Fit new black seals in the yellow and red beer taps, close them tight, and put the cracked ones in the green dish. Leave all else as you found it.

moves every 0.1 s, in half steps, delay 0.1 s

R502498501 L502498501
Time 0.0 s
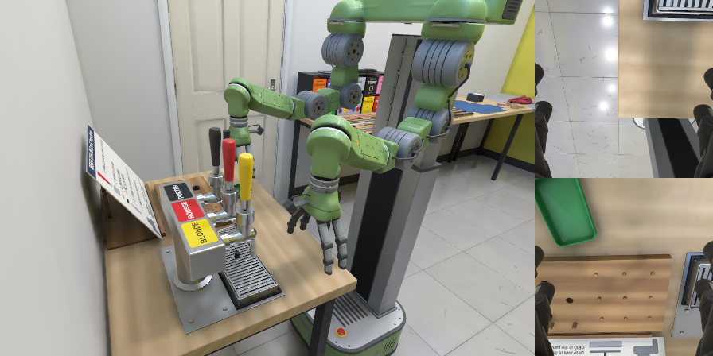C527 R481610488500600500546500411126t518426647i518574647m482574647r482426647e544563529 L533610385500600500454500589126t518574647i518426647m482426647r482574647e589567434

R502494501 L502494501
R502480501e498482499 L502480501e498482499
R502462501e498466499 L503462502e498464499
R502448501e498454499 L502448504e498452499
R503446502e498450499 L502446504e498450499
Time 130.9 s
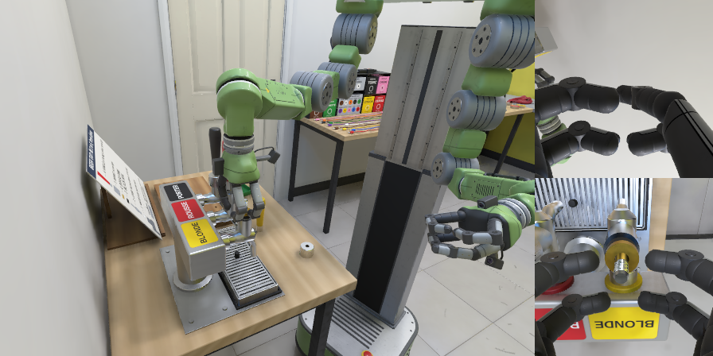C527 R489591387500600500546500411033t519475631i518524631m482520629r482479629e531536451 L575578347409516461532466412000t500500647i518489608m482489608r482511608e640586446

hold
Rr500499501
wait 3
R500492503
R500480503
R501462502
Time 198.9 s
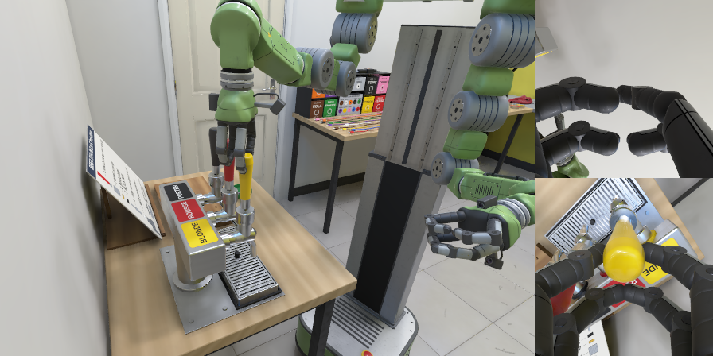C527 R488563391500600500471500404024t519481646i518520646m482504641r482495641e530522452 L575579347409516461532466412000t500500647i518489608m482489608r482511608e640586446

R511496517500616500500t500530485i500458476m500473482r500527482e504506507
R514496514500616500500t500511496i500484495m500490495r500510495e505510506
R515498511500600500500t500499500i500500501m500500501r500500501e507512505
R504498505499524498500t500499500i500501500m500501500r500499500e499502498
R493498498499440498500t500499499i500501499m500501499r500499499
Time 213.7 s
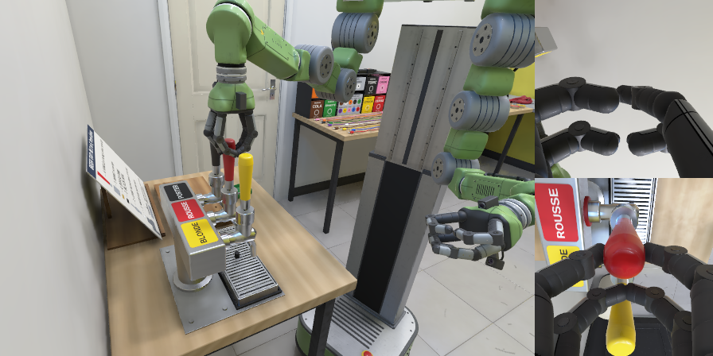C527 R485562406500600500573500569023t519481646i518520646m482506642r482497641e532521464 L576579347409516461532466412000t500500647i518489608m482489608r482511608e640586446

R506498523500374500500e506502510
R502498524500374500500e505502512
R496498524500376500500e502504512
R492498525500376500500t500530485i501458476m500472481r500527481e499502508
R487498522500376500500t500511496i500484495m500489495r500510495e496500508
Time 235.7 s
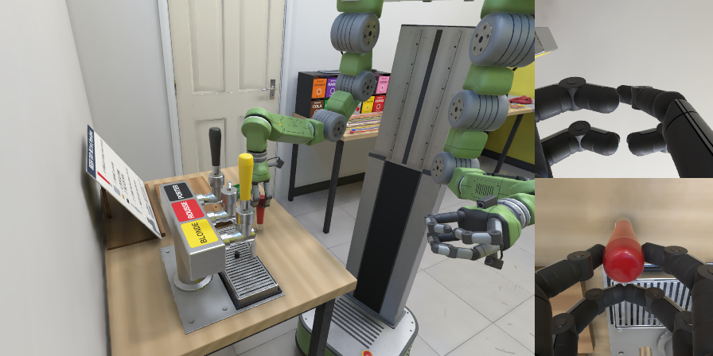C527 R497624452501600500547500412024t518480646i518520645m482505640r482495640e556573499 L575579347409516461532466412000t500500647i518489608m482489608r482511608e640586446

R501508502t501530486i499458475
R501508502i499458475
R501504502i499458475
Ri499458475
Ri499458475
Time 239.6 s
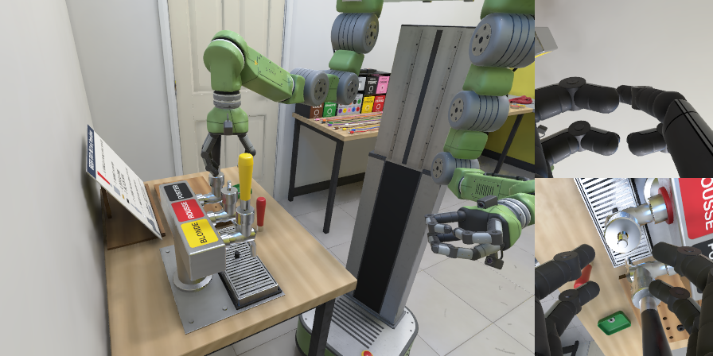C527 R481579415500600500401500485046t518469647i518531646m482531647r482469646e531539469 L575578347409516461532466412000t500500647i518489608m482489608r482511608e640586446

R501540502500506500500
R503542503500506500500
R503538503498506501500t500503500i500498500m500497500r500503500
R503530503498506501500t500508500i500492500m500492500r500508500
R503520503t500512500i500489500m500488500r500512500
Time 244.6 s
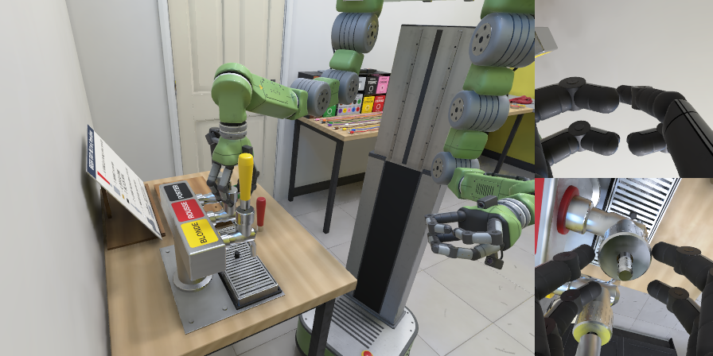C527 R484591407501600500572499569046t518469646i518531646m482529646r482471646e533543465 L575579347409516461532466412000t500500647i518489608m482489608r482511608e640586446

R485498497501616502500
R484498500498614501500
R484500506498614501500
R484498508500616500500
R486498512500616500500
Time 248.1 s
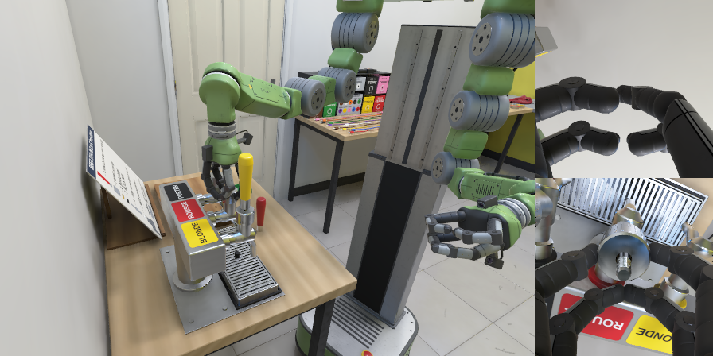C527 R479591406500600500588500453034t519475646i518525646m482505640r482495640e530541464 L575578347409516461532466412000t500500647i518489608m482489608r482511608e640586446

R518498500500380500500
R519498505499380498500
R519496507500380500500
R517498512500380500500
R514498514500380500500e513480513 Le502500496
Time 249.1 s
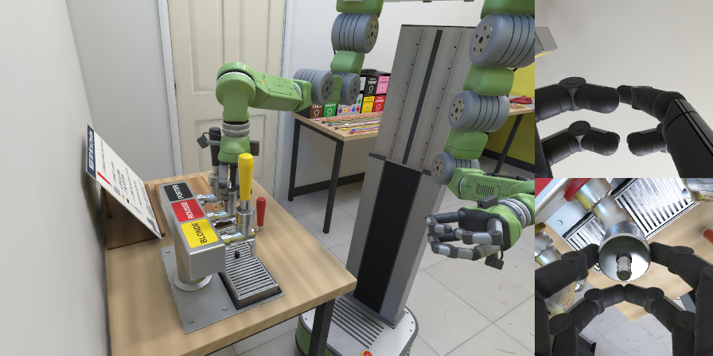C527 R486591410500600500505500600034t519476646i518525646m482505640r482495640e535536469 L575579347409516461532466412000t500500647i518489608m482489608r482511608e640586446

R493498519500380500500t500509497i500486496m500494497r500506497e498502507
R492498515500396500500t500499500i500500501m500500501r500499500
R498498507500472500500t500499500i500501500m500501500
R506498495500558500500t500499500i500502500m500501500r500499500
R508500488500606500500t500499500m500502500r500499500
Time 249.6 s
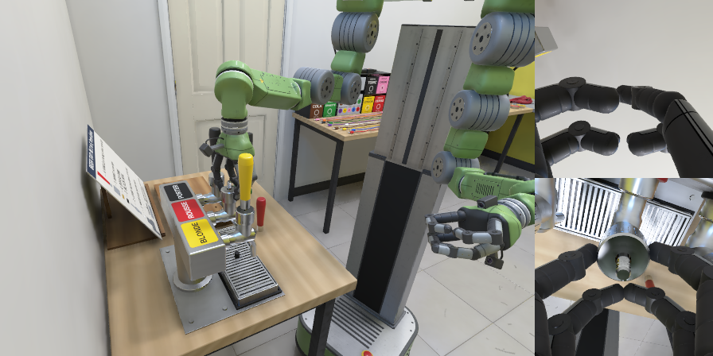C527 R485591413500600500435500576039t518472646i518527647m482507641r482493641e535537471 L575578347409516461532466412000t500500647i518489608m482489608r482511608e640585446

R508500485500616500500t500496499i500505499m500508501r500492501
R506498485500616500500t500494500i500505500m500517504r500483504e494510487
R501498486500616500500t500496500i500502500m500518504r500482505e493508485 Le499502496
R496498485500616500500t500500501m500515504r500486504e489510483 Le499502498
R493498485500616500500t500502501r500492502e489512483 Le502500496
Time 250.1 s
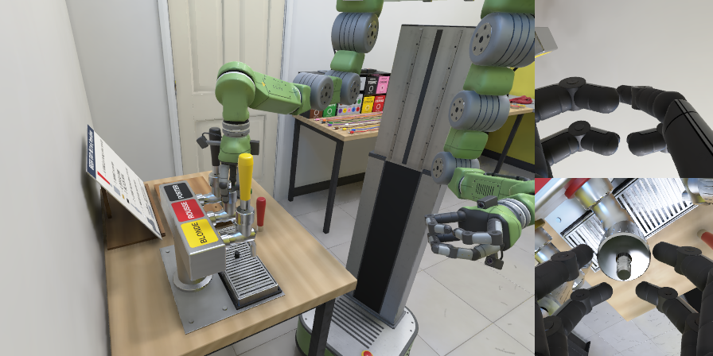C527 R485591409500600500531500595049t519467646i518532647m482523645r482476645e534540467 L575579347409516461532466412000t500500647i518489608m482489608r482511608e640586446

R490498488500614500500t500502500i500499500m500505501
R488500492500614500500r500497500
R486500496498616501500r500498500
R486498499498616501500
R484498503500616500500
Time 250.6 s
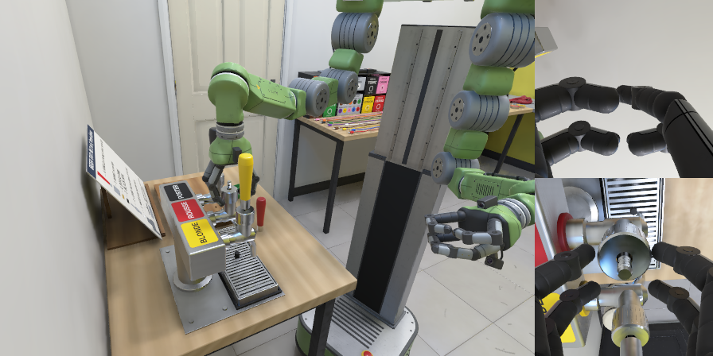C527 R483591406500600500595500532045t519469646i518531647m482530646r482470646e531543464 L575579347409516461532466412000t500500647i518489608m482489608r482511608e640586446

R483498504500614500500
R484498508500616500500
R486498512500616500500
R489498515500616500500
R491500518500614500500
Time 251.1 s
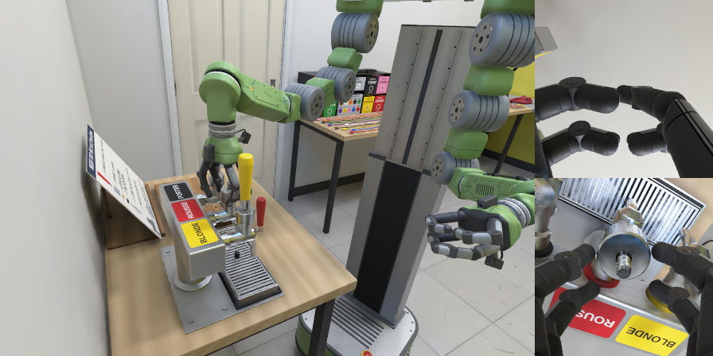C527 R478591407500600500569500428045t519469646i518531647m482530646r482470646e528547463 L575579347409516461532466412000t500500647i518489608m482489608r482511608e640586446

R494498518500614500500
R498498520500616500500
R501498520500616500500
R504500520500614500500
R507498518500614500500e504510507
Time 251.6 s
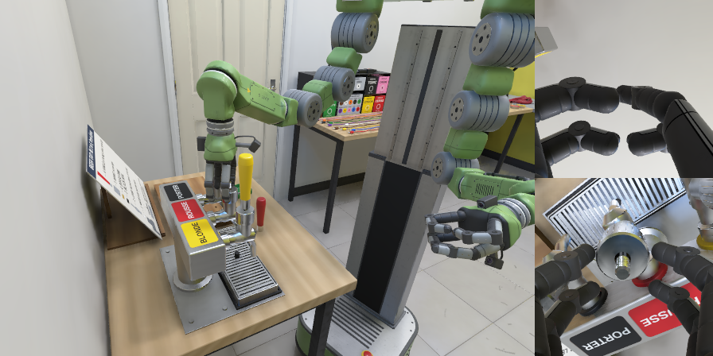C527 R477591411500600500484500401045t519469646i518531647m482530646r482470646e528551465 L575578347409516461532466412000t500500647i518489608m482489608r482511608e640586446

R511498517500616500500e509498511 Le500496500
R514498514500616500500e512492511 Le500500500
R519500513500616500500t500502500i500497500m500497500r500502500e512502508
R519498507500616500500t500508500i500492500m500492500r500508500
R518498503500608500500t500511500i500488500m500488500r500511500
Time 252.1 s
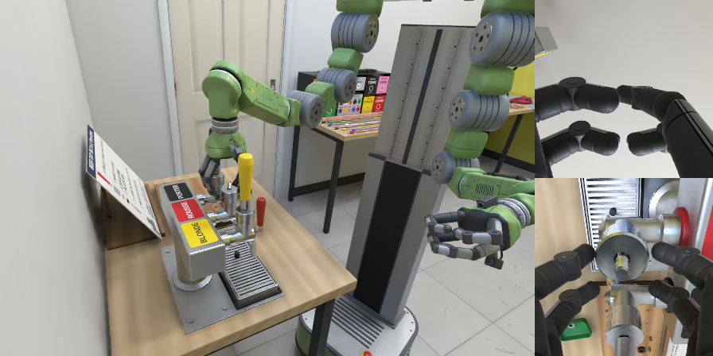C527 R480591415500600500404500472043t519471646i518529647m482529646r482470646e531553468 L575578347409516461532466412000t500500647i518489608m482489608r482511608e640586446

R511498501500570500500t500502499i500496499m500496499r500503499
Rt500512495i500480492m500483493r500516494
Rt500524490i500464483m500470485r500530486
Rt500531486i500458477m500466480r500535481
Ri500459478m500479487r500522487
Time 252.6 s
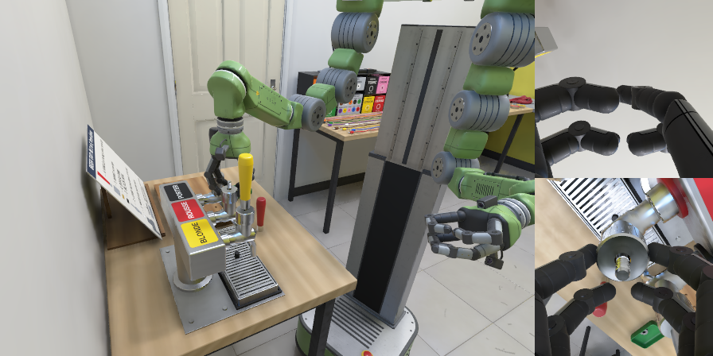C527 R482591415500600500401500513035t518474646i518525646m482508640r482491641e531555468 L575579347409516461532466412000t500500647i518489608m482489608r482511608e640586446

Rt500534485i500456477m500479489r500522488
hold
R501496502
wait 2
R493496501499452498500
R484494500499402498500
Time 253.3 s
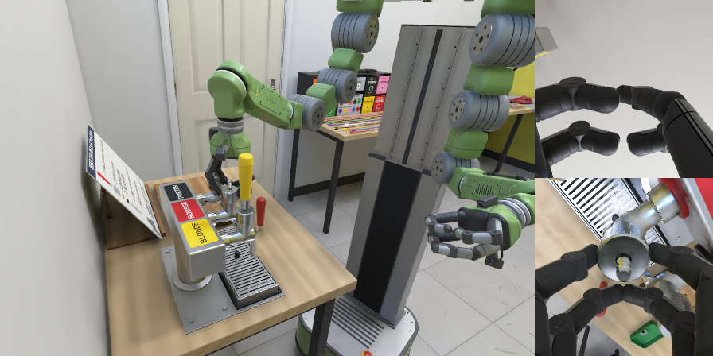C527 R482591415500600500401500511034t518476646i518525646m482504640r482494640e531555468 L575578347409516461532466412000t500500647i518489608m482489608r482511608e640586446

R482494497500378500500
R484494493498376501500
R485496489498376501500
R488496486499376498500
R492494484500376500500
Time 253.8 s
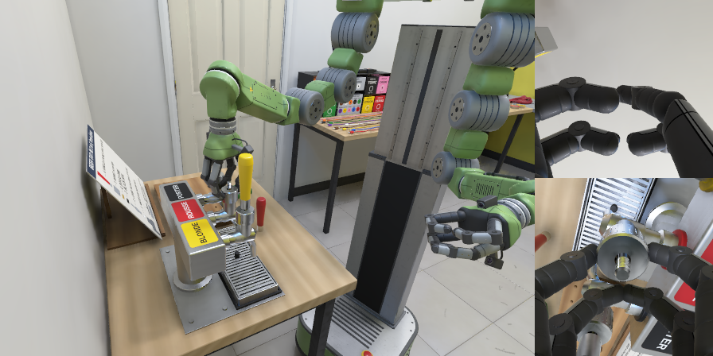C527 R478591413500600500443500418034t518475646i518524646m482504640r482494640e529550467 L575578347409516461532466412000t500500647i518489608m482489608r482511608e640586446

R496496483500376500500e497468490 Le500502497
R500496482498376501500e497470490
R504496483499376498500e499472490 Le500498500
R508494485499376498500e501474492 Le500500500
R511496485498376501500e505478493 Le500504497
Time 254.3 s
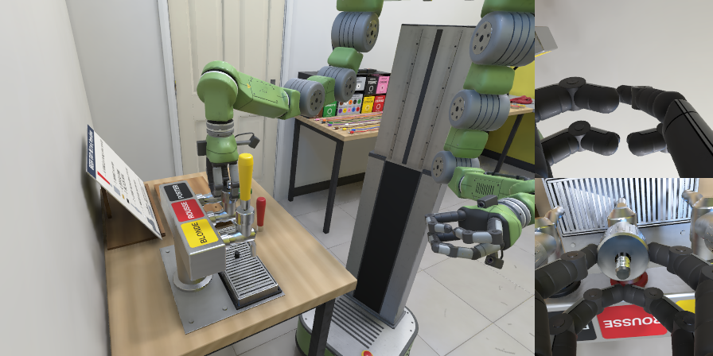C527 R477591408500600500548500412034t518475646i518525646m482504640r482494640e528543464 L575578347409516461532466412000t500500647i518489608m482489608r482511608e640585446

R515496487498376501500t500532485i500455475m500479486r500522486
R518494493500376500500
R519496497500376500500
R520496499500376500500
R519496505500376500500
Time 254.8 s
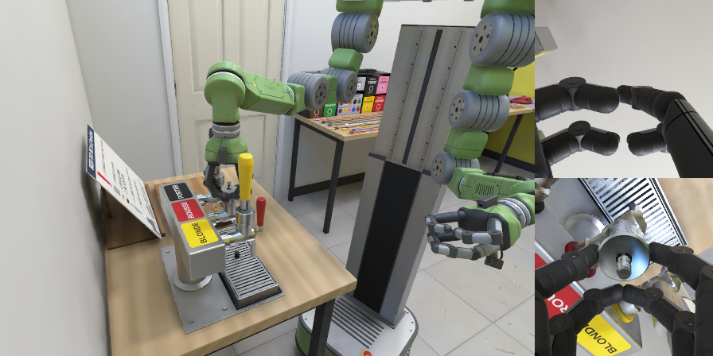C527 R481591406500600500600500503034t519476646i518525646m482504640r482494640e531539464 L575578347409516461532466412000t500500647i518489608m482489608r482511608e640586446

R518496509500376500500
R516496513500376500500
R513496515500376500500
R510496518500376500500e509494514
R505496519500374500500e507502512
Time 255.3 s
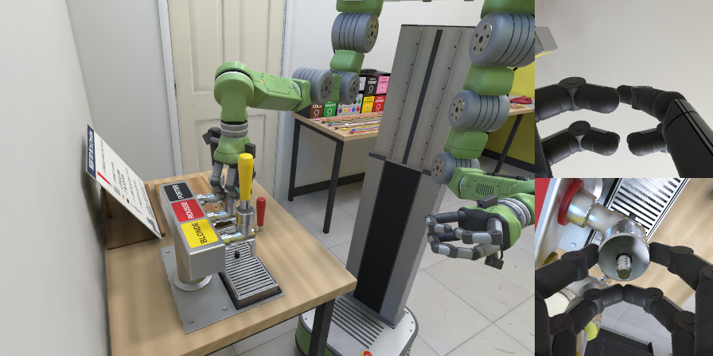C527 R485591408500600500543500590034t519476646i518525646m482504640r482494640e534535467 L575578347409516461532466412000t500500647i518489608m482489608r482511608e640586446

R501496520498374501500e505502512
R498496520500376500500t500525490i500464484m500484491r500517490e502502512
R494496518500376500500t500509497i500487496m500494497r500506497e499498508 Le500502500
R492496515500392500500t500499500i500501500m500501500r500499500e497500505
R497496505500470500500
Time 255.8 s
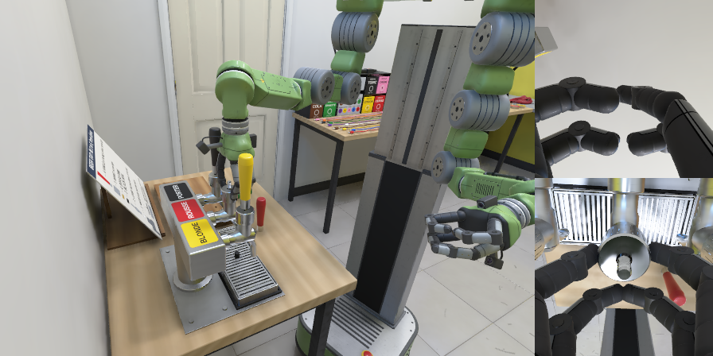C527 R485590413500600500433500574036t518474646i518527647m482505640r482493641e535536471 L575579347409516461532466412000t500500647i518489608m482489608r482511608e640586446

R506496495500556500500t500498500i500501500m500501500r500499500
R508498488500606500500t500499500i500501500m500502500r500499500
R510500487500616500500t500495500i500505500m500508502r500492502e498512488
R506500485500616500500i500505500m500518504r500484504
R501500486500616500500t500497500m500519505r500483504
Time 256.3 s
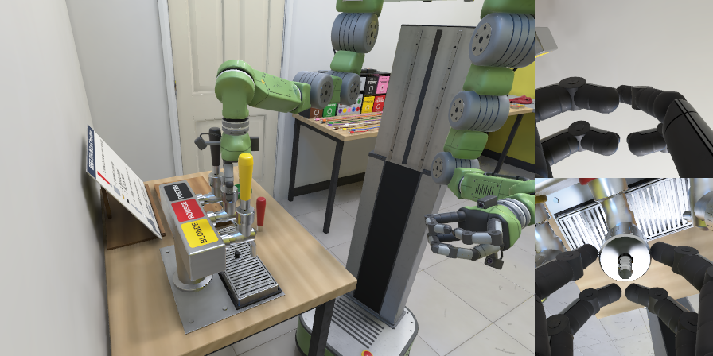C527 R486590410500600500493500600044t518470646i518531647m482511641r482488642e535538469 L575579347409516461532466412000t500500647i518489608m482489608r482511608e640586446

R496498485500616500500t500501500i500500499m500515504r500487503
R494500487500616500500t500501500i500498500m500509502r500492502
R490498491500616500500r500495501
R486498493500616500500
R485498494500616500500
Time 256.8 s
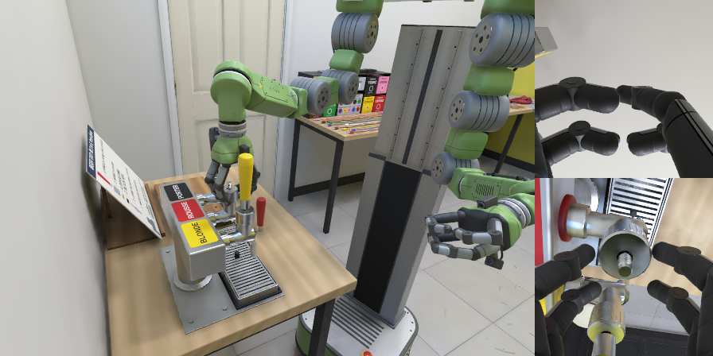C527 R484590406501600500582500557046t518469646i518531647m482529646r482471646e532542465 L575579347409516461532466412000t500500647i518489608m482489608r482511608e640586446

R485500497501616502500
R484498503500614500500
R484498506498614501500
R485498510498616501500
R486498512500616500500
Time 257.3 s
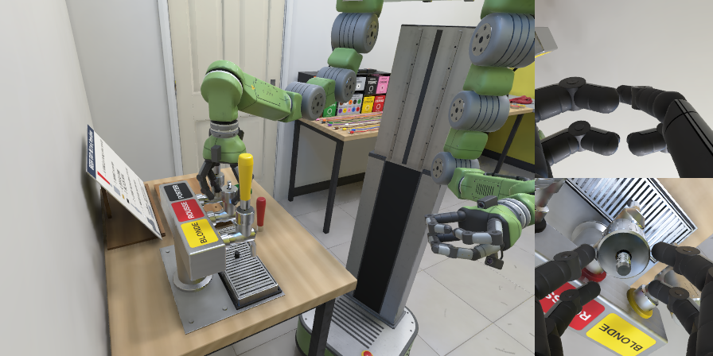C527 R479590406500600500592500460045t518469646i518531647m482530646r482470646e529545463 L575579347409516461532466412000t500500647i518489608m482489608r482511608e640586446

R489498515500616500500
R491498518500614500500
R495500519500614500500
R498500520500616500500
R503498519500616500500
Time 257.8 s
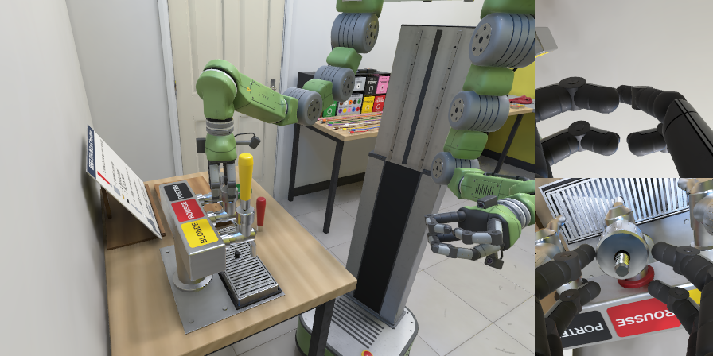C527 R477590409500600500513500401045t518469646i518531647m482530646r482470646e527549464 L575578347409516461532466412000t500500647i518489608m482489608r482511608e640586446

R505498519500616500500e501510507
R510500518500616500500e506500510 Le500498500
R511498517500614500500e510494512 Le499502498
R516498516500614500500e509500511
R516498513500616500500t500502500i500497499m500498500r500502500e508506506
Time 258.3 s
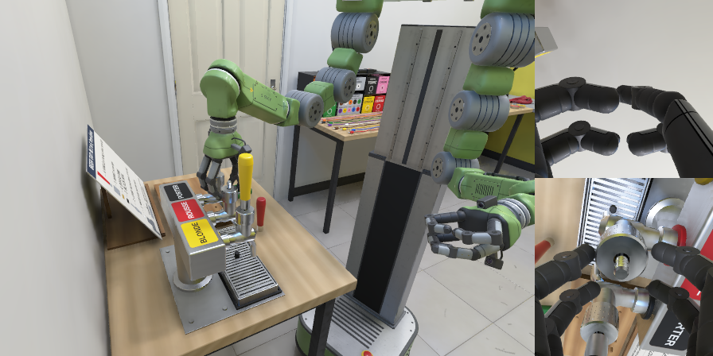C527 R478590413500600500422500438045t518469646i518531647m482530646r482470646e529552467 L575579347409516461532466412000t500500647i518489608m482489608r482511608e640586446

R518498506500616500500t500508500i500491499m500492500r500508500e507516502 Le502500499
R518498503499608498500t500511500i500488500m500489500r500512500
R511498501499570498500t500502500i500497500m500497500r500503500
R504500502500528500500t500512495i500480493m500484494r500516494
Rt500524489i500464483m500471485r500529485
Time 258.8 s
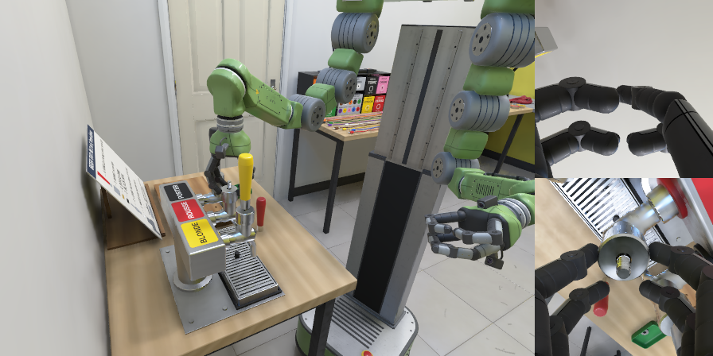C527 R482590414500600499401500515037t518473647i518527647m482521646r482478646e531555468 L575578347409516461532466412000t500500647i518489608m482489608r482511608e640586446

Rt500530486i500458477m500466480r500535480
Ri500459479m500479488r500522488
Rt500533485i500456476m500479489r500521488
R497498503500474500500
R490498503500426500500r500521488
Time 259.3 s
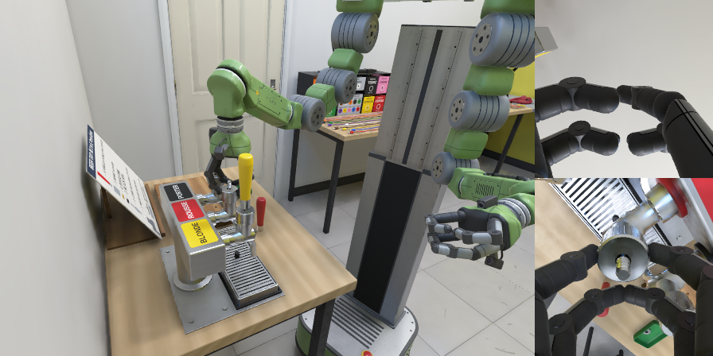C527 R482590414500600500401500514034t518475646i518525646m482505639r482495639e531555468 L575578347409516461532466412000t500500647i518489608m482489608r482511608e640586446

R484498500500390500500
R482498497500378500500
R485496494500378500500
R487498490500376500500
R488498486498376501500
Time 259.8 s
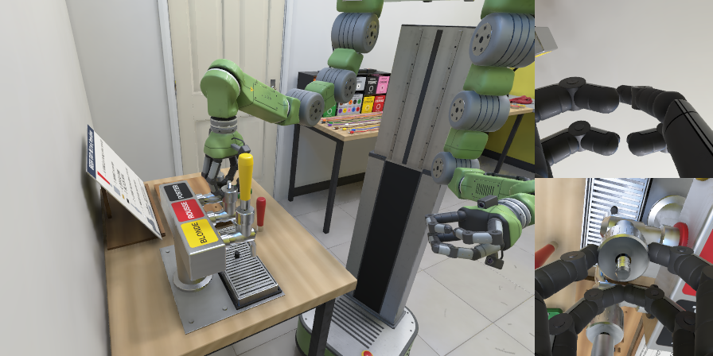C527 R478590413500600500433500426034t518475646i518525646m482505640r482495640e529551467 L575578347409516461532466412000t500500647i518489608m482489608r482511608e640586446

R493496485497376500500e495470491 Le502500499
R497496484500376500500
R500498482500376500500
R504498483498376501500
R508496485498376501500
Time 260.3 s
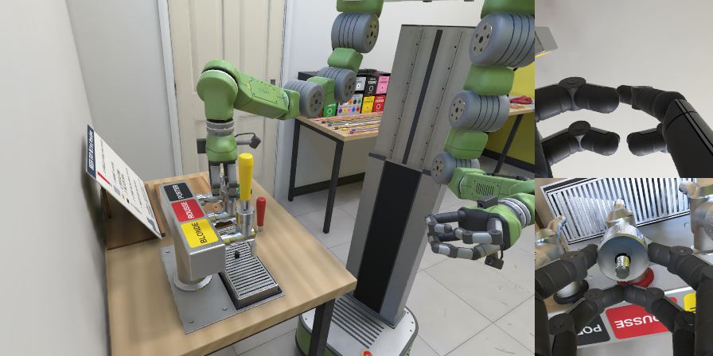C527 R477590409501600500536500407034t518475646i518525646m482505640r482495640e528544464 L575578347409516461532466412000t500500647i518489608m482489608r482511608e640586446

R513498487500378500500
R514498488500376500500
R518496493500376500500
R519496497498376501500
R520498502500376500500e514480507 Le502500499
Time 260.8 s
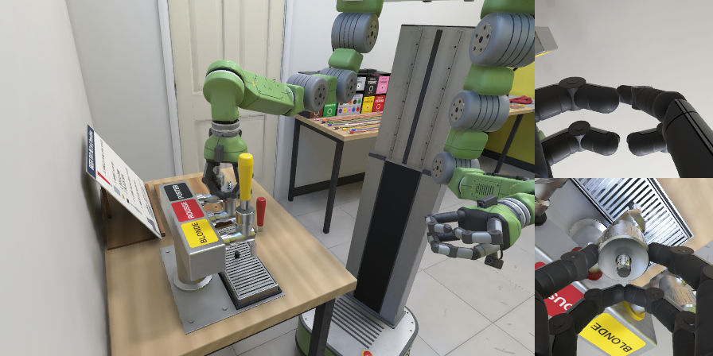C527 R481590406500600500599500489034t518475646i518525646m482505640r482495640e530540464 L575578347409516461532466412000t500500647i518489608m482489608r482511608e640586446

R519498505500376500500e513478510 Le502500499
R519498510500376500500e512480511 Le502500499
R516498513499376498500
R511498517499376498500e509494514
R510498518500376500500e507500512
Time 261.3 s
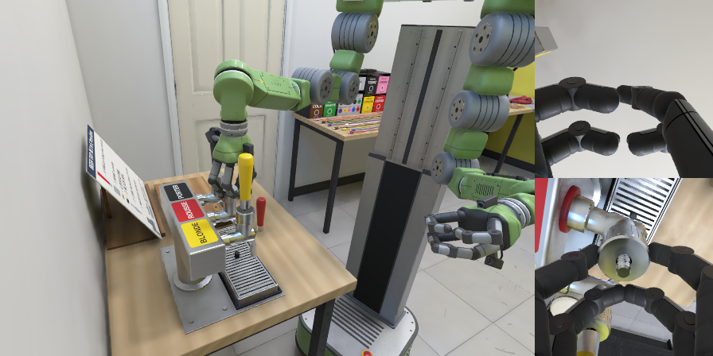C527 R485590408500600500554500584034t518476646i518525646m482505640r482495640e534535467 L575578347409516461532466412000t500500647i518489608m482489608r482511608e640586446

R505498519500376500500e506504510
R502498522500376500500e505498512 Le500500500
R501490517500402500500e502498509
R501474510500448500500e498494501
R500460503
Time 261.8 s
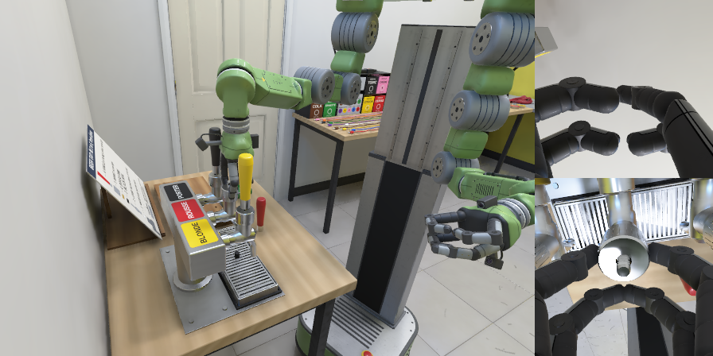C527 R486589412500600500461500592034t518476646i518525646m482505640r482495640e536535470 L575579347409516461532466412000t500500647i518489608m482489608r482511608e640585446

R500454503
R503454503
R503454503
R501460502
R501470502e495494494 Le499500496
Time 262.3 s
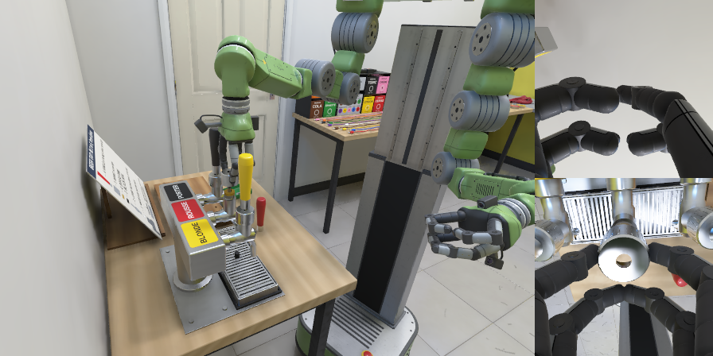C527 R485577412500600500459500591034t518476646i518525646m482505640r482495640e535529469 L575578347409516461532466412000t500500647i518489608m482489608r482511608e640586446

R501482502
R500490503
hold
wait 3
R503500503
hold
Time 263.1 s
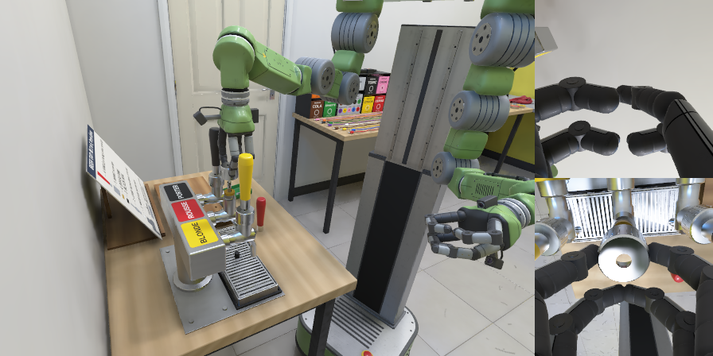C527 R485575412500600500459500591034t518476646i518525646m482505640r482495640e534529469 L575578347409516461532466412000t500500647i518489608m482489608r482511608e640586446

hold
hold
R512490508500516500500
R528484515500534500500
R549484522498556501500
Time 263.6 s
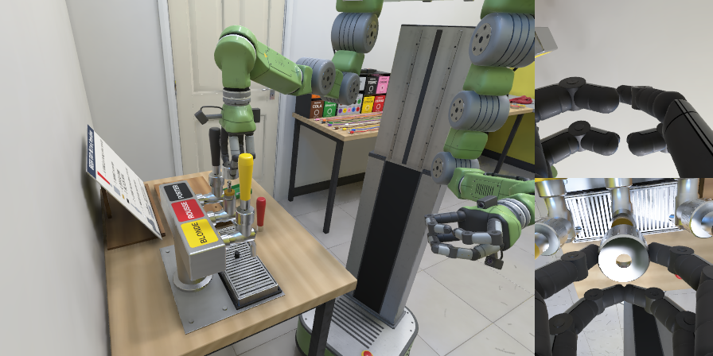C527 R487574413500600500466500594034t518476646i518525646m482505640r482495640e535529469 L575579347409516461532466412000t500500647i518489608m482489608r482511608e640586446

R567492525500572500500
R580514524500590500500
R588540521502604499500
R585564515502614499500
R579578510502616499500e544566531
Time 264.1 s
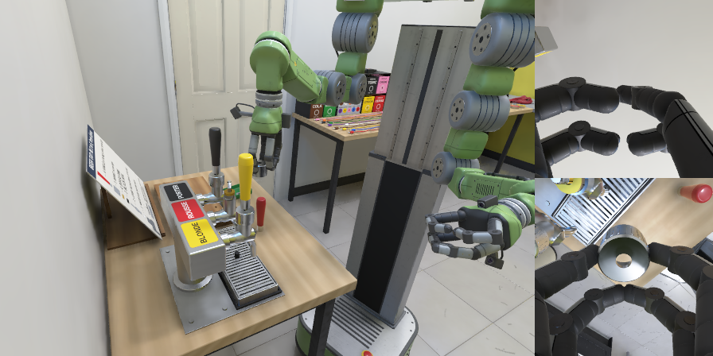C527 R505578418500600499538501592034t518476646i518525646m482505640r482495640e546538477 L575578347409516461532466412000t500500647i518489608m482489608r482511608e640586446

R572586508502616499500e540562529 Le500500497
R566588507500616497500e534568529 Le501500502
R559590508499616498500e529580525 Le499498498
R554594512500616500500e527582527 Le498500501
R550596513500616500500e526578528 Le500500500
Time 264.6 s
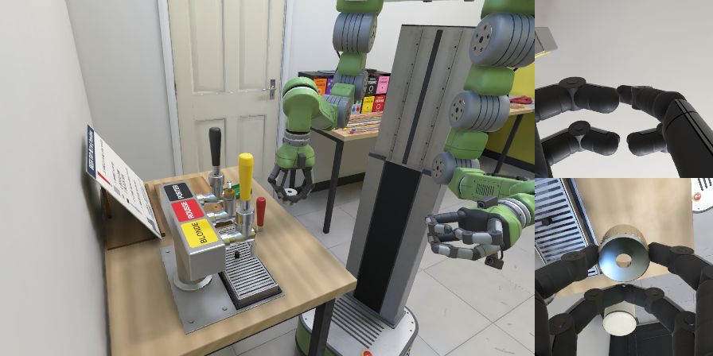C527 R522601419500600500599500514034t518476646i518525646m482505640r482495640e556557484 L575578347409516461532466412000t500500647i518489608m482489608r482511608e640586446

R547596516500616500500
R540594516500610500500
R533590517499602498500
R521582516499588498500
R512574514500572500500
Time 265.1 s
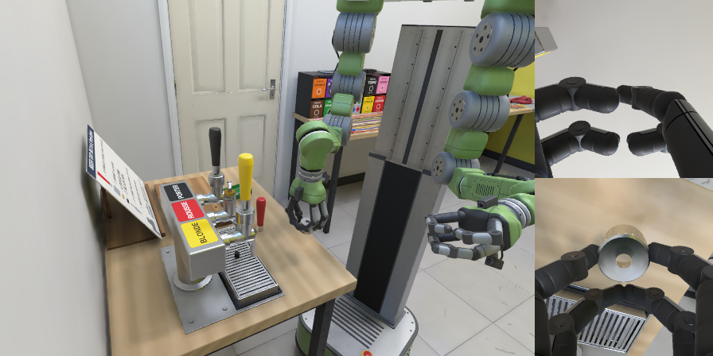C527 R532625423500600500569500427034t518476646i518525646m482505640r482495640e562574492 L575579347409516461532466412000t500500647i518489608m482489608r482511608e640586446

R505566509500544500500
R502562506500520500500
R500550503
R501536502
R501522502497500500500
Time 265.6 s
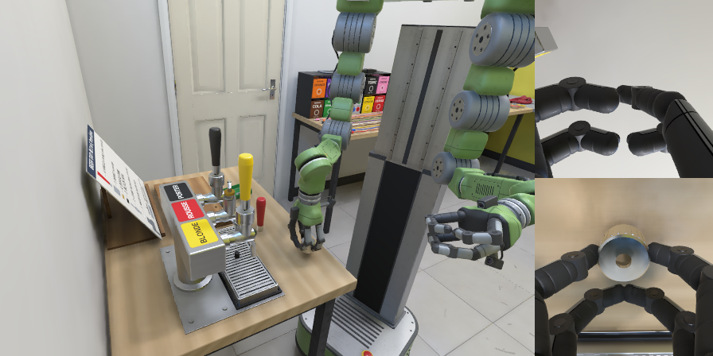C527 R533641424500600501546501411034t518476646i518525646m482505640r482495640e563579495 L575579347409516461532466412000t500500647i518489608m482489608r482511608e640586446

R501516504t500532486i499455476m500479487r500522487
R500512503
R501510502
R501506502
hold
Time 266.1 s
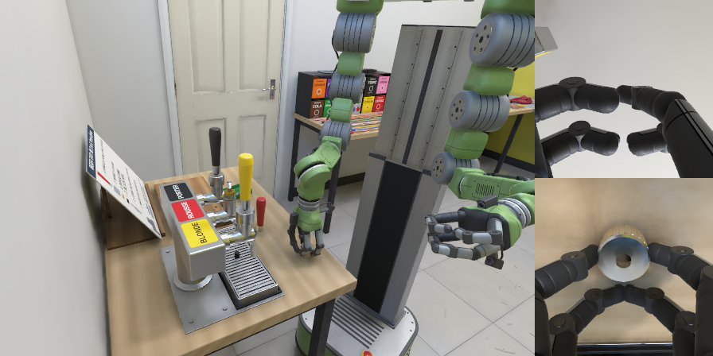C527 R533645424500600500546500411034t518475646i518525646m482505640r482495640e563580495 L575578347409516461532466412000t500500647i518489608m482489608r482511608e640586446

hold
R500500503t501523491i499459480m500483491r500517490
Rt501510500i499478495m500501504r500500503
Rt500484506i499512506m500534512r500472511
Rt500458502i500539503m500555509r500448509
Rt500459499i500547499m500554503r500446504
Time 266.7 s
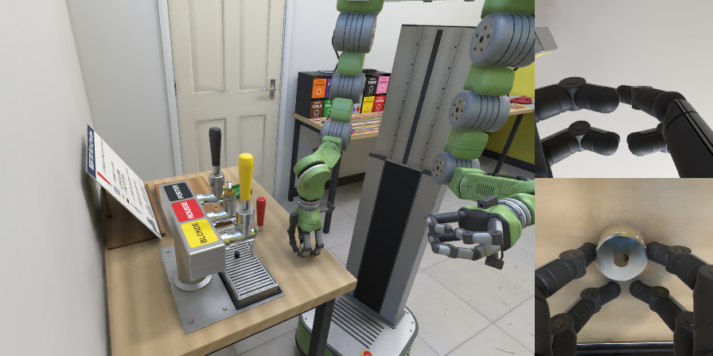C527 R533645424500600500546500411047t519466651i518529650m482522650r482481649e563580495 L575578347409516461532466412000t500500647i518489608m482489608r482511608e640586446

Rt500472496i500536496m500536496r500461497
Rt500488497i500518496m500521495r500475495
Rt500494498
Rt500496499i500502499m500506498
Rt500497499r500498499
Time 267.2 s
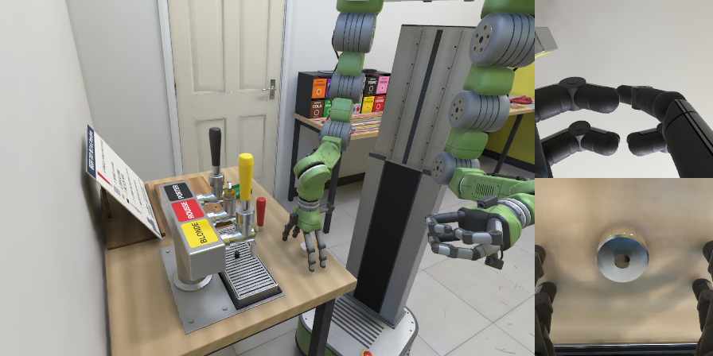C527 R533645424500600500546500411126t519427647i518573647m482572647r482427647e563580495 L575578347409516461532466412000t500500647i518489608m482489608r482511608e640586446

R501486502
R501464502t500501500
R500448500t500507500i500495500m500495500r500505500
R500444503t500513500i500489500m500489500r500511500
R497446503t500512500i500489500m500489500r500511500
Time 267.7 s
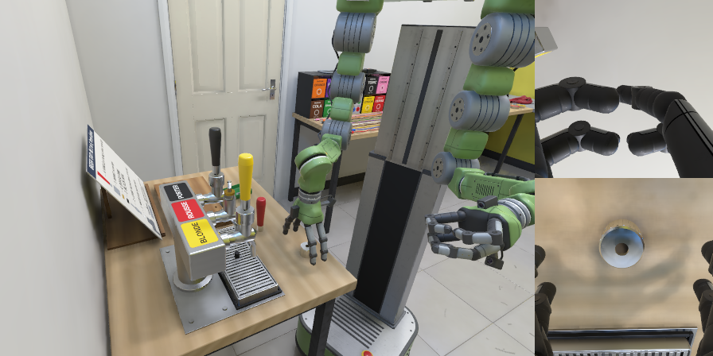C527 R533636424500600499546499411119t519432647i518568647m482568647r482432647e563579495 L575578347409516461532466412000t500500647i518489608m482489608r482511608e640586446

R494452502t500509499i500490499m500489499r500510499
R490458503t500506500i500490500m500489500r500511500
R486460502t500505500i500490500m500489500r500511500
R481462503t500505500i500489500m500488500r500512500
R480464504t500506500i500489499m500489497r500511498
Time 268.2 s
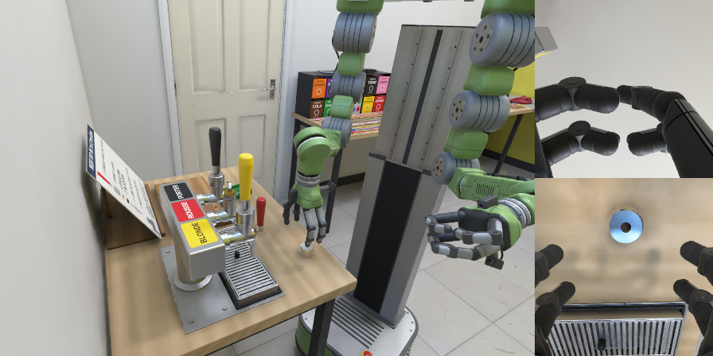C527 R531626424500600499546499411093t519444647i518553647m482552647r482448647e562577494 L575578347409516461532466412000t500500647i518489608m482489608r482511608e640586446

R480464504t500508500i500489495m500488492r500511493
R478464502t500509500i500488489m500487486r500513487
R476464502t500509497i500488485m500488487r500512486
R474466503t500509494i500489489m500489492r500511491
R476466502t500509490i500491494m500497497r500503496
